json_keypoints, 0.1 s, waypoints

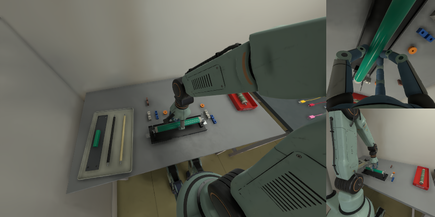R 295 52 71, 0 1 -100, 100 -1 0, 19, tips 0 -39 149, 7 2 145, -6 2 145. Base. Head -14 56. Camera 52 193 591, 54 -14 -83, -24 -97 0
{"arm": {"points": [295.2, 51.8, 191.4, 275.3, 52.7, 71.5, 314.4, 52.2, 71.4], "thumb": [0.0, -39.1, 149.0], "index": [6.7, 1.8, 145.4], "middle": [-6.3, 2.0, 145.2]}, "base": [0.0, 0.0, 0.000], "head": [-0.245, 0.978]}

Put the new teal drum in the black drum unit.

{"arm": {"points": [294.9, 51.7, 177.4, 282.3, 52.6, 57.5, 307.4, 52.3, 57.4], "thumb": [0.0, -29.4, 147.1], "index": [1.6, -4.5, 141.7], "middle": [-0.8, -3.7, 141.1]}, "base": [0.4, -0.1, 0.000], "head": [-0.241, 0.967]}
